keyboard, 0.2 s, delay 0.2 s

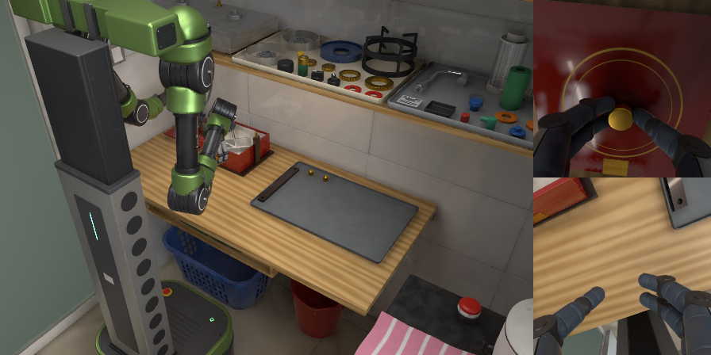R -193 1004 1507, 0 100 0, 60 0 -80, 37, tips 0 -28 145, 12 26 147, -12 26 147. L -339 1148 1985, -2 100 -3, 60 4 80, 21, tips 0 20 146, 12 -17 147, -12 -20 147. Base. Camera 1183, 0 59 81, 100 1 0

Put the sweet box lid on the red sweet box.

L> r3 x19 thumb 0 -4 -2 index 0 3 -2 middle 0 4 -1
